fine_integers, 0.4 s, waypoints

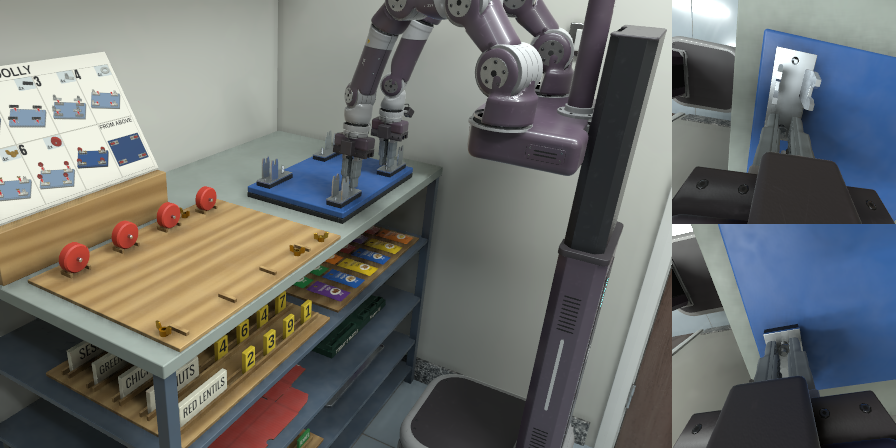R 445 -106 73, 0 0 -100, 100 0 0, 14. L 445 113 74, 0 12 -99, 100 0 0, 14. Base. Camera -254 1435 634, 44 -80 -42, -86 -50 5
44460,-10620,7258,22153,22250,68,1386,44504,11302,7420,-21549,-21646,-1288,1370,0,0,0

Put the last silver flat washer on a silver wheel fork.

44442,-10601,6357,22307,22126,66,890,44499,11315,6515,-21615,-21501,-1266,884,-3,-5,-1
